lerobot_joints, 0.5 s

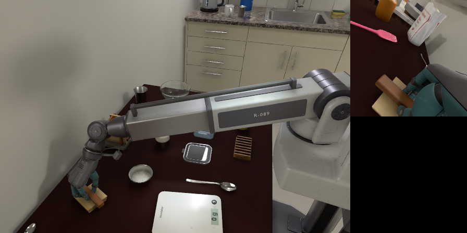R joints -24 79 232 34 -60 -66, 697 399 43, 0 0 -100, 22 98 0, 18, tips 16 28 122, 23 61 123, 6 59 122, -8 28 65, -17 31 56. Torso joints 625. Base. Camera 203 786 768, 32 -74 -58, -92 -40 0
{"j1.pos": -24.0, "j2.pos": 79.3, "j3.pos": 232.1, "j4.pos": 34.2, "j5.pos": -60.1, "j6.pos": -65.6, "grip.pos": 19, "thumb_x.pos": 16.1, "thumb_y.pos": 27.5, "thumb_z.pos": 122.2, "index_x.pos": 23.4, "index_y.pos": 60.8, "index_z.pos": 122.5, "middle_x.pos": 5.6, "middle_y.pos": 59.3, "middle_z.pos": 122.2, "ring_x.pos": -8.2, "ring_y.pos": 28.3, "ring_z.pos": 64.6, "little_x.pos": -16.9, "little_y.pos": 31.2, "little_z.pos": 56.2, "t1.pos": 625.4, "forward.pos": 0.0, "left.pos": 0.0, "turn_left.pos": 0.0}

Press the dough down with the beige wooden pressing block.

{"j1.pos": -24.0, "j2.pos": 79.0, "j3.pos": 232.5, "j4.pos": 34.5, "j5.pos": -59.8, "j6.pos": -65.8, "grip.pos": 18, "thumb_x.pos": 16.5, "thumb_y.pos": 27.2, "thumb_z.pos": 122.1, "index_x.pos": 23.4, "index_y.pos": 61.1, "index_z.pos": 122.6, "middle_x.pos": 5.6, "middle_y.pos": 59.5, "middle_z.pos": 122.3, "ring_x.pos": -8.4, "ring_y.pos": 28.5, "ring_z.pos": 63.8, "little_x.pos": -16.7, "little_y.pos": 31.2, "little_z.pos": 56.1, "t1.pos": 625.5, "forward.pos": 0.0, "left.pos": 0.0, "turn_left.pos": 0.0}
